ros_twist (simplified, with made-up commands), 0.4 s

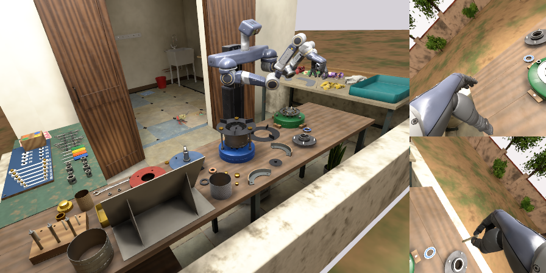R 569 76 400, 5 -1 -100, 91 41 4, 0, tips 16 38 124, 16 55 125, 6 44 67, -10 41 59, -21 40 53. L 372 411 292, -1 0 -100, -100 9 0, 96, tips 15 12 123, 21 -106 124, 4 -106 125, -13 -107 122, -28 -104 102. Base. Camera 1321 -1254 782, -74 48 -47, 58 81 -9

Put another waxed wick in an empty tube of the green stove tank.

right_twist: {linear: {x: -0.082, y: 0.206, z: 0.073}, angular: {x: 0.02, y: 0.00, z: -0.16}}
right_gripper: {position: 0.000}
right_thumb: {thumb_x: 0.000, thumb_y: 0.000, thumb_z: 0.000}
right_index: {index_x: 0.000, index_y: 0.000, index_z: 0.000}
right_middle: {middle_x: 0.000, middle_y: 0.000, middle_z: 0.000}
right_ring: {ring_x: 0.000, ring_y: 0.000, ring_z: 0.000}
right_little: {little_x: 0.000, little_y: 0.000, little_z: 0.000}
left_twist: {linear: {x: 0.000, y: 0.000, z: 0.000}, angular: {x: 0.00, y: 0.00, z: 0.00}}
left_gripper: {position: 0.096}
left_thumb: {thumb_x: 0.000, thumb_y: 0.000, thumb_z: 0.000}
left_index: {index_x: 0.000, index_y: 0.000, index_z: 0.000}
left_middle: {middle_x: 0.000, middle_y: 0.000, middle_z: 0.000}
left_ring: {ring_x: 0.000, ring_y: 0.000, ring_z: 0.000}
left_little: {little_x: 0.000, little_y: 0.000, little_z: 0.000}
cmd_vel: {linear: {x: 0.000, y: 0.000}, angular: {z: 0.000}}
